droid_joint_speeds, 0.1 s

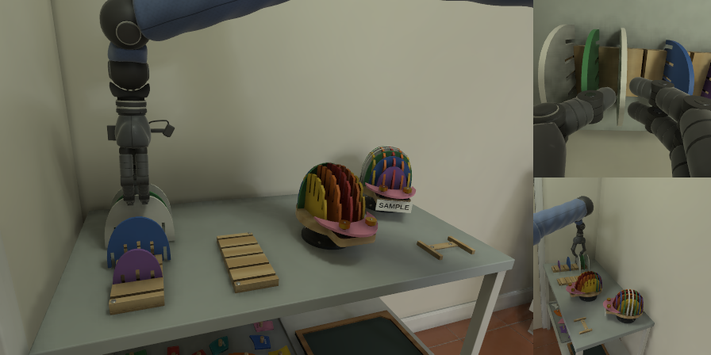R joints 103 -2 -124 62 -64 30 6, 925 106 935, -3 3 -100, -86 50 4, 14, tips 0 -19 177, 15 17 178, -15 18 178. Torso joints 716. Camera 266 432 1216, 62 -72 -32, -75 -66 5

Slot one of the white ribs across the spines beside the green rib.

[0.00, 0.00, 0.00, 0.00, 0.00, 0.00, 0.00, 0.95, 0.000, 0.042, 0.000, 0.000, -0.033, 0.001, 0.000, -0.046, 0.000, 0.000]
